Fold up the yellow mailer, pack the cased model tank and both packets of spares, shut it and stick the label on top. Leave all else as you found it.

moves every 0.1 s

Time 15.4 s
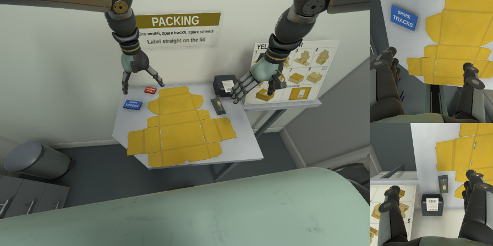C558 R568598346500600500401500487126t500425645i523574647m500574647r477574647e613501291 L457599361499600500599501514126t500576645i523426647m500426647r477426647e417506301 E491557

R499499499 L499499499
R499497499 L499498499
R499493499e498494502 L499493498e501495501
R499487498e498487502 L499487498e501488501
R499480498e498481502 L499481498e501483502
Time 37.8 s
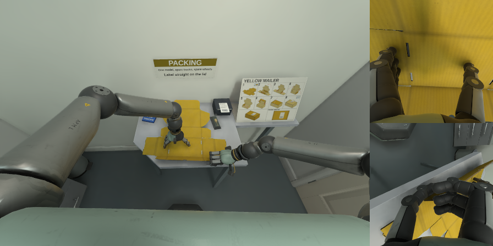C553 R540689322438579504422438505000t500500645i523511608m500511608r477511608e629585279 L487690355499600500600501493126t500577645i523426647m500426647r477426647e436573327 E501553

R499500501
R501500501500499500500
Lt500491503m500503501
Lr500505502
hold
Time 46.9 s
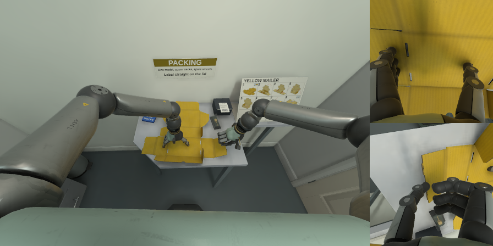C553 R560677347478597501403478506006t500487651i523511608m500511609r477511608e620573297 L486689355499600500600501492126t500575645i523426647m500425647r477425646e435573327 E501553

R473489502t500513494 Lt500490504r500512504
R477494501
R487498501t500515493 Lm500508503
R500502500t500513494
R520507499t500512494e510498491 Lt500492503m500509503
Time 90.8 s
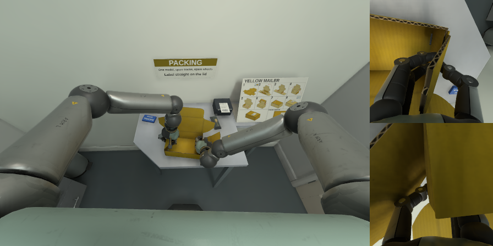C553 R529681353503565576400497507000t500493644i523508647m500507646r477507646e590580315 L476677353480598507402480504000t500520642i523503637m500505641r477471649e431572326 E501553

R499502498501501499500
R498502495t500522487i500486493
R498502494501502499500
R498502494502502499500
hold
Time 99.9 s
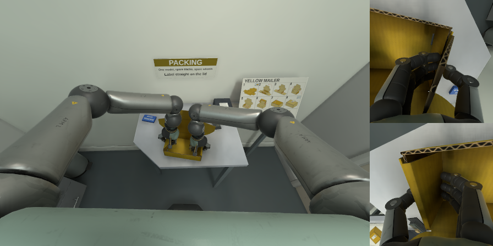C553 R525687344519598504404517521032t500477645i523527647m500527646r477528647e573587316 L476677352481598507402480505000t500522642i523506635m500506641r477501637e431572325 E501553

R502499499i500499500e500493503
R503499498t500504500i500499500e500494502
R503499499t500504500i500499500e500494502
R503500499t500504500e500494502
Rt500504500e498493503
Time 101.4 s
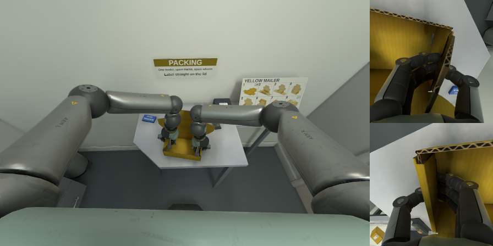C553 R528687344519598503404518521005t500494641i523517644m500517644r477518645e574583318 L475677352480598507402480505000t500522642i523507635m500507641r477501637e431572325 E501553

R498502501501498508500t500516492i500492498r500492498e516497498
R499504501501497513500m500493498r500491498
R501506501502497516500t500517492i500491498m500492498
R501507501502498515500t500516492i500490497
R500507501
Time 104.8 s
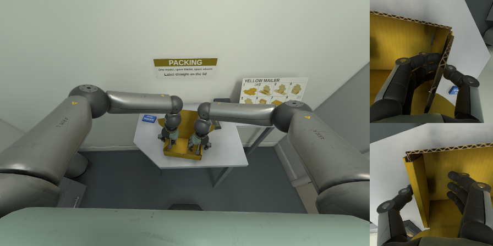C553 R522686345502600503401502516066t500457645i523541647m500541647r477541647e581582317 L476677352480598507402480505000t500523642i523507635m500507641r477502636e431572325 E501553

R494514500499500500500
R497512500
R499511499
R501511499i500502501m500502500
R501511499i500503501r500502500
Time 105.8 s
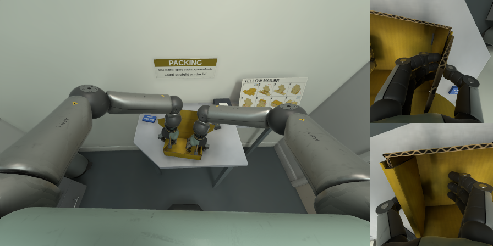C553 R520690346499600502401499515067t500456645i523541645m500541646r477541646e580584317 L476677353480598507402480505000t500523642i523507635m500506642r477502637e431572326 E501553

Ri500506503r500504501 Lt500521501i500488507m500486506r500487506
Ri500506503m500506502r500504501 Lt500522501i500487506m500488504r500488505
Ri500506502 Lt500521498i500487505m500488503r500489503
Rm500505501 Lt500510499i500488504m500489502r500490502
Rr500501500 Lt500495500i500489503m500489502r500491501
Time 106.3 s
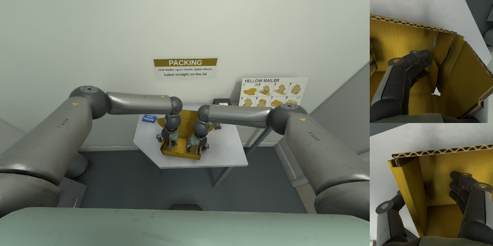C553 R520690346498600502401498515071t500456645i523545647m500545647r477545647e580584317 L476678352481598506402480505046t500551643i523487645m500487649r477484644e431573326 E501553

Rm500503501 Lt500480499i500490501m500489501r500491500
Ri500502502m500502501r500499500 Lt500475497i500490501m500489501r500491500
Ri500501501m500501500r500498499 Lt500476495i500490500m500489500r500490500
Rm500500501r500497499 Lt500478495i500490500m500489500r500490500
Ri500500501 Lt500486498i500490500m500489500r500490500
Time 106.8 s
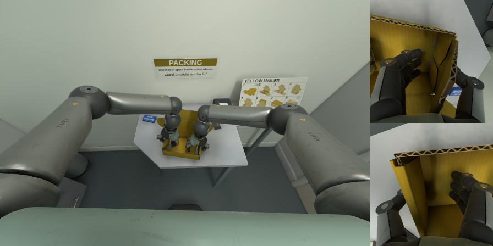C553 R520690346498600502401498515072t500456645i523546646m500546647r477544646e580584317 L475678352480598506402480504040t500528641i523472646m500470650r477470645e431573326 E501553

Ri500499502m500499501r500499500 Lt500495501i500490500m500492500r500490500
L504500500500500499500t500505503i500492500
R503511497 L503499500499501494500t500515503
R503512497i500499502m500499500 L498496501499504486500t500522502
L493494502498505480500t500522500
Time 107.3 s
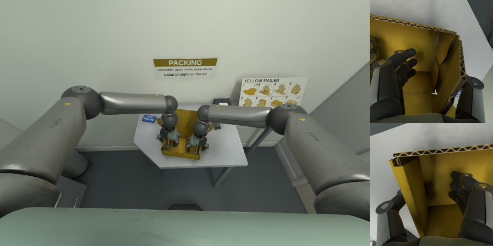C553 R519690346498600502401497515072t500456645i523545647m500545647r477543646e579584317 L475678353490599506401490507058t500539645i523462646m500463650r477460645e422573324 E501553

Rm500498500 L493496502499503485500t500518497
Ri500498501 Lt500505497
Rm500498500 L501500500500501499500t500491499
Ri500499502m500499501 Lt500486500
R505511497501500495500 Lt500487501
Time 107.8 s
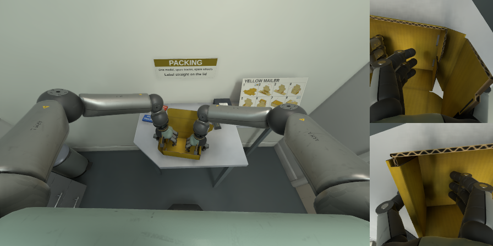C553 R520690346498600502401498515070t500456645i523544646m500544646r477544646e580584317 L474677353504600505401503511065t500546643i523461646m500463650r477460645e413572322 E501553

L500499500t500485500
Ri500498502m500498501 Lt500482499
R500500500500500500500 L500500500t500481498
hold
Lt500495498
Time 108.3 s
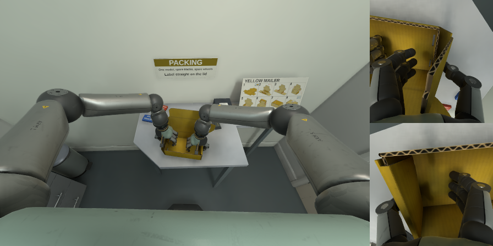C553 R520690346496600501401496515070t500455645i523543648m500542647r477543646e581584316 L474677353504600504401503511045t500525642i523461646m500463650r477460645e413572321 E501553

Rm500500499 Lt500508500
Ri500500499m500501499 L500499498t500517500
R501503497501500498500 L498498499500501497500t500519501
R503508496501500495500t500501500m500501500 L494496500499503488500t500521500
R505510495501500493500 L487494501498504481500t500518499
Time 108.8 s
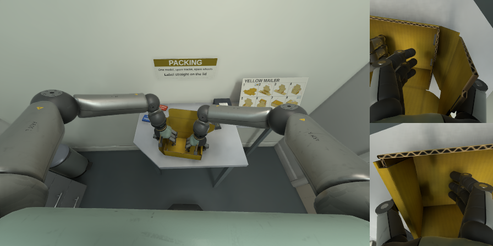C553 R519690346498600502401498515070t500455645i523544646m500543646r477543646e579584316 L473676353511599503401511512062t500543643i523461646m500463650r477460645e406572319 E501553

R505511495 L479496502498504478500t500504500
L475494504498503479500t500492501m500499500
Ri500497502 L475486505498501486500t500490502i500499500m500498498r500499501
R505511495m500499501 L478474504499501494500t500494502i500498500m500497498
R505511495 L482462503500500500500m500497497
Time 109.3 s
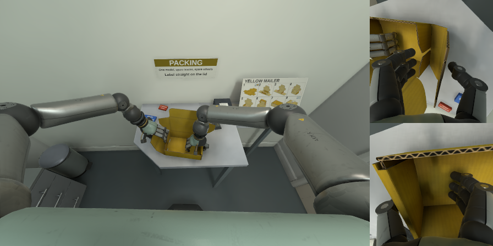C553 R520690346499600503401499516070t500455645i523544645m500543646r477543646e580584317 L462669355539592499409539516063t500543644i523461646m500462649r477459645e388571307 E501553

L484456502500500503500r500500501e488473495
Ri500497503m500499502 L487460501500500504500
L491471501500500503500
L496485501500500502500
Ri500496502
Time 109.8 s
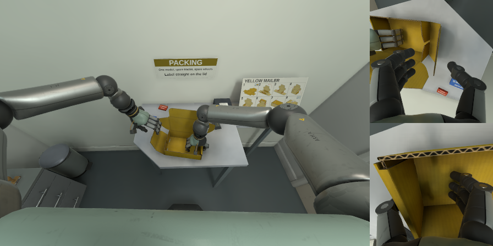C553 R520690347499600503401499516070t500455645i523544646m500543647r477543646e580584317 L456651356535594500408535516065t500542645i523460646m500459647r477459646e383561305 E501553

Ri500496502
hold
L495501501500500498500t500497500i500503500m500503500r500503500
R505512495 L482504504501500493500t500494500i500506500m500506500r500506500
L471512506501500489500t500491500i500510500m500509500r500509500
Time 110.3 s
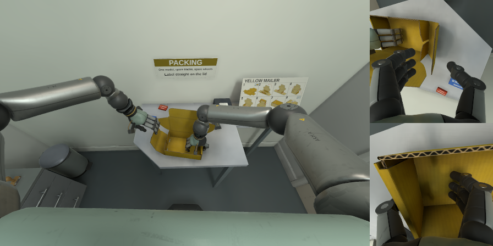C553 R520690346499600503401498516070t500455645i523544646m500543647r477543646e580584317 L452652357539592500409538516061t500540645i523462646m500462647r477461646e380562302 E501553

Ri500496502 L470524506500500488500t500489500i500511500m500511500r500511500
L479534504499500490500t500498500i500501500m500501500r500501500
R505513495i500496502 L493539502499500493500t500490498i500504499m500505499r500505499
L507537500499500496500t500498500i500502500m500503500r500502500
L519529498499500497500t500496500i500504500m500505500r500504500
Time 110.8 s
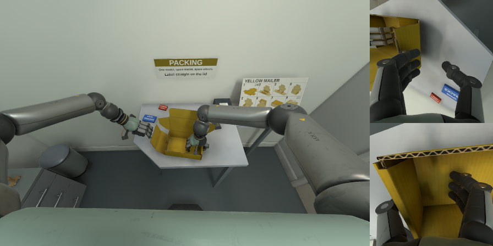C553 R520690347499600503401498516070t500455645i523543647m500542647r477543646e581584317 L445669359553584498417553515041t500530644i523471646m500471646r477470646e380572299 E501553

Rm500501500 L526518497500500497500t500498501i500503501r500504501e512512509
L532505495500500497500t500491498i500504499m500504499r500504499
L536495495500500497500t500483495i500508498m500508498r500508498
L538491495t500501500i500501500m500501500r500501500
L536494495t500505502i500498501m500498501
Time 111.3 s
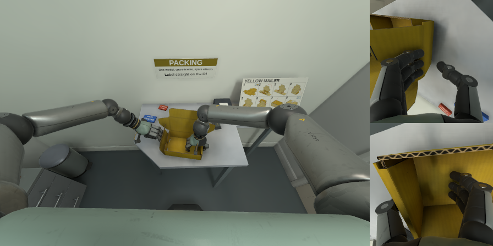C553 R520690347499600502401498516070t500455645i523543646m500543647r477543646e580584317 L462672356558582498419557515024t500520642i523478645m500478646r477477645e384576303 E501553

L532500496500499501500i500495502
L526505496501499505500
Ri500496502 L523509496502499512500i500494502
L522515496502499521500i500490504
Rt500502500 L519519496504497530500t500501500i500493503e548494534
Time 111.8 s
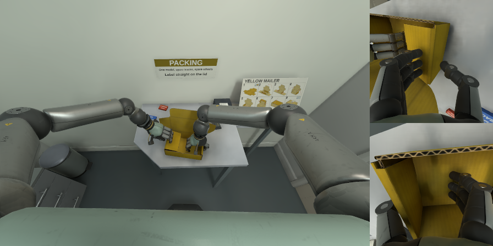C553 R520690347499600502401499516070t500454645i523542646m500541646r477543646e581584317 L475675355543590500411543515035t500527645i523473647m500474647r477475646e394577311 E501553

Rm500503500 L513518497506497536500
Rt500503500 L507518498505498535500
L503517499504498530500i500503499
L500513500503498522500i500504499
L499509500501499514500
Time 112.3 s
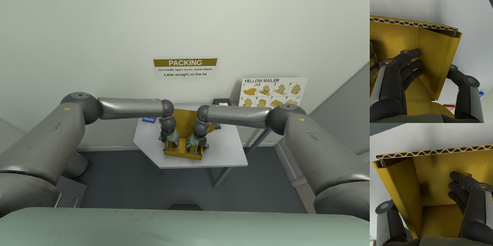C553 R520690346498600502401498516070t500455645i523543646m500543646r477543646e579584317 L477684354490599509401489513036t500528645i523472647m500474647r477474646e425577324 E501553

Ri500496503m500503501 L498504500500499507500
Lm500501500r500499501
hold
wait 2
Li500501499r500501500
L498500500
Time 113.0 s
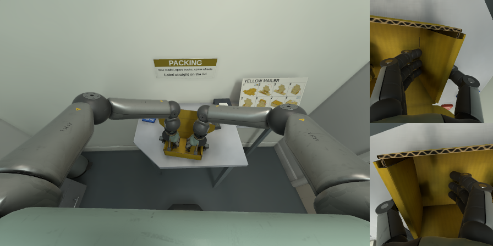C553 R520690346498600502401498516070t500455645i523543646m500543647r477543646e580584317 L477685354484598509402483512036t500528645i523473647m500474647r477473647e430578324 E501553

Lr500501499
Li500501499
L499500499m500502499r500502499
hold
Lt500499500i500500501r500501500
Rm500504500 L498500500t500495500i500503501m500501500r500499500
Lm500500501r500499500
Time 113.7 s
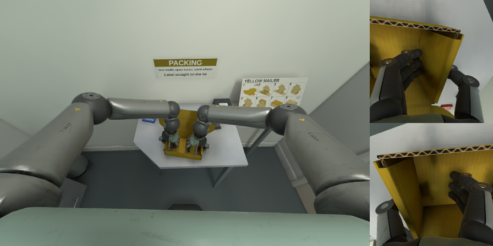C553 R520690346498600502401498516070t500455645i523543646m500543647r477543646e580584317 L476685354484598509402483512035t500527645i523474647m500474646r477473647e430578324 E501553

L498500500t500495500i500499500
L497500500t500495500i500499500
Rm500501500 L497500500t500495500
R503512495501500494500 L497500500t500495500m500501499
Rm500499500 L497500500t500495500m500501499
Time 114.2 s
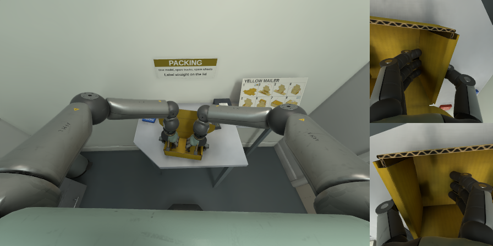C553 R520690346499600502401498516073t500455645i523543646m500546647r477543646e580584317 L475685354484598509402483512029t500519645i523473647m500473647r477472647e429578324 E501553

Ri500495502m500498500 L496500501t500495500
Lt500495500
Rt500503500m500498500 L497500500t500495500m500501500
Rm500498500 Lt500495500
Rt500503501m500497500 L498500500t500494497i500506498m500505499r500505499
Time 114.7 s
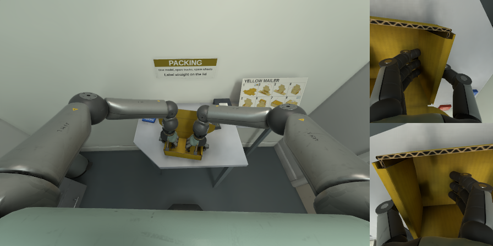C553 R520690346499600502401498516072t500455645i523543646m500545647r477543646e580584317 L474685354484598509402483512025t500514645i523471647m500471647r477471647e428578324 E501553

Ri500496503 Lt500486493i500512497m500511497r500510498
Rm500497500 Lt500478487i500517495m500516495r500515496
Rt500503500 Lm500515496r500514496
Lt500480489m500513497r500512497
Li500508498r500509498
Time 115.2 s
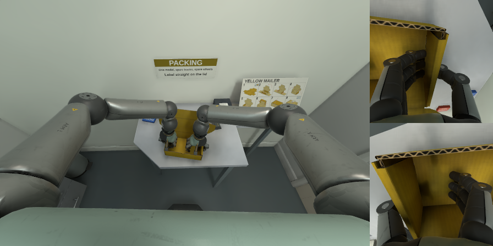C553 R520690346499600502401499516070t500455646i523542646m500542647r477543646e580584317 L473686354483598509402482512005t500505641i523483644m500482644r477481644e428578324 E501553

R504513496 Lt500484492
Rm500501500 Li500506499
Rt500504499i500497502 Lt500483491m500507498r500507498
L504500500499501495500t500482490r500508498
Ri500498502 L503503500498502489500i500507498m500508498
L502505500497503485500
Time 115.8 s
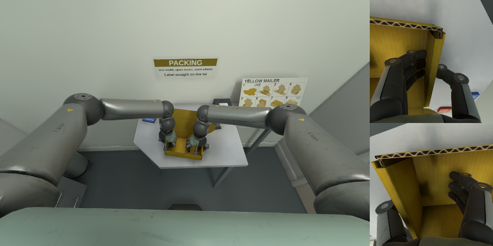C553 R520690346499600502401498516070t500455645i523543646m500543646r477543646e580584317 L473686355490599508401489513004t500505642i523483645m500483645r477482645e423578323 E501553

L502508501497503484500
Rt500504500i500498503 L503508501498502489500t500483491
Lt500483491i500509498
hold
hold
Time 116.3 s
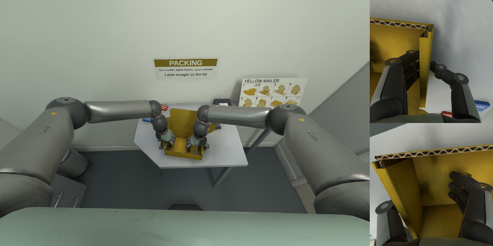C553 R520690347499600502401499516070t500455645i523543646m500542646r477543646e580584318 L473687356506600505401505516003t500503641i523483645m500482645r477482645e414579321 E501553

L505505500t500487493i500507498m500507498r500507498
L504504499t500495498i500503499m500503499r500503499
Rt500505500m500502501 L504503499t500501500i500499500m500499500r500500499
Ri500499503 L504500499r500499500
L504491500i500499500m500499500
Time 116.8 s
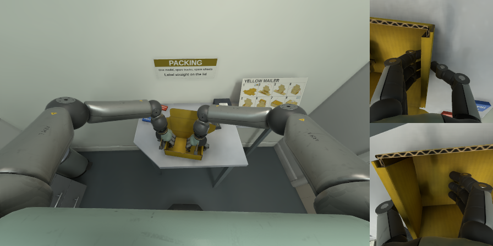C553 R520690347499600502401498516070t500455645i523543646m500542647r477543646e580584317 L473686355506600504401505516008t500506642i523481646m500481645r477480645e414579320 E501553

L503483500t500500499i500499500m500499500r500499500e498488503
Ri500499503 L503479501t500501499i500497500m500497500r500497500
L502481501t500508500i500493500m500493500r500493500
L502489500t500519502i500490501m500490501r500490501
L501496500t500522502
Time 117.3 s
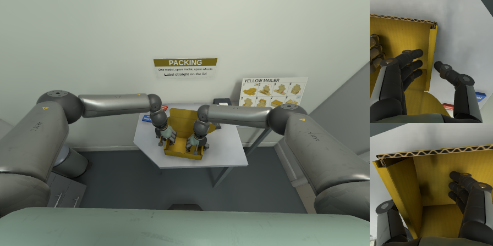C553 R520690346499600502401498516070t500455645i523543647m500543647r477543646e580584317 L474678355506600505401505516027t500518643i523474646m500473646r477473646e412573321 E501553

Rt500505500 L500500500t500514502i500496501m500496501r500496501
Lt500506501i500499500m500500501
R502511496 L499499500t500501501i500502500m500501500r500501501
R502504497502500497500m500502500 L498490499499501500500m500502500
R503495498504500499500 L496480498498502500500i500502500m500503500r500503500
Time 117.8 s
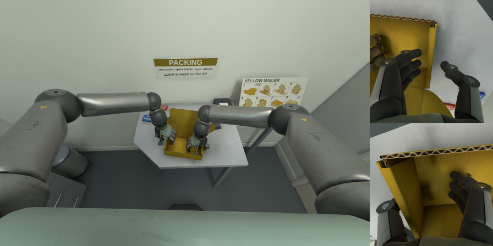C553 R521689345498600503401497516069t500457645i523545648m500544647r477543646e582584316 L473675355506600503402505517038t500528645i523473647m500472647r477471647e412572321 E501553

R503482500504500500500m500500499 L491478498498501500500r500503500
R502470502503501500500t500500499i500498500m500499500 L488481497498500500500
R505466502t500497500i500500498 L489490497
R511470500500500500500t500496500m500499500e511481502 L493498498
R520476497499500500500i500501498
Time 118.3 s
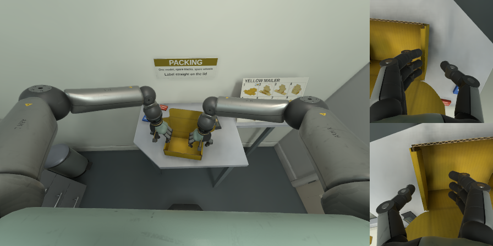C553 R525675346497600506402496517069t500457645i523542647m500543647r477543646e589576316 L469669354506600501402506517036t500528645i523474647m500474647r477474647e407568319 E501553

R528483493498500500500 L500501500
R531487491498500500500
R529490492498500500500
R521495494
R512501496 L499502499
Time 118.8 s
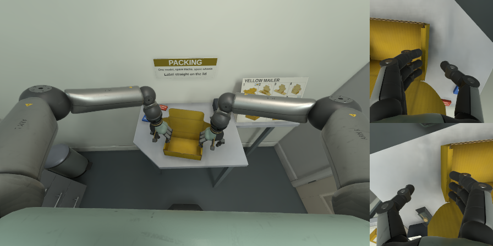C553 R538670343497600503402496517070t500456645i523543647m500543647r477543646e601572311 L468669354506600501402506517036t500528645i523474647m500474647r477474647e406568319 E501553

R505507498 L499506499
R501511499 L499510499
R500511499 L500510499
R501512499 L499511499
R502513499i500501501 Lm500499500
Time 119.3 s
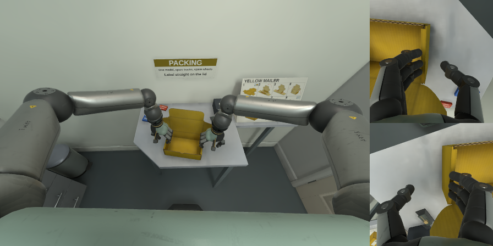C553 R538673344494600504402494517069t500456645i523542645m500543646r477543646e602574311 L469673355507600502402507517035t500528645i523473646m500475646r477474647e407570321 E501553

R502512499 L497509500
Ri500501502 Lm500500501
Li500502500
Rm500500502r500498501 Lr500502499
Ri500500503 Li500503500m500502500r500503499
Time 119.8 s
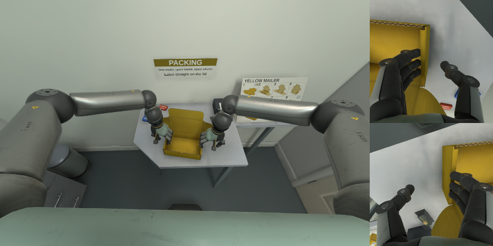C553 R538673344493600503402492517070t500456645i523544646m500544646r477544647e604574310 L469674355506600501402506517038t500528645i523472647m500472647r477472647e408571320 E501553

Rm500499502 L499494500
L499487500i500504499m500503499
Rr500498500 L496486502i500504499
Rm500498501r500498500 L493491502r500501500
L494499502i500499500m500499500
